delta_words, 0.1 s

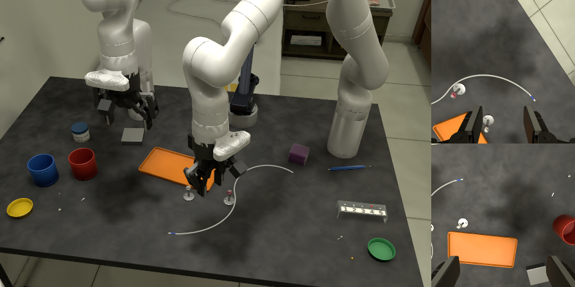R -195 623 793, 0 100 0, -96 0 27, 85. L -4 706 683, 0 100 0, -71 1 -70, 44. Camera 885, 1 65 76, 100 -1 0

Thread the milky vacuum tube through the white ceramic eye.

R tipaway 0 L left 23 down 30 near 2 ccw 17 close 11
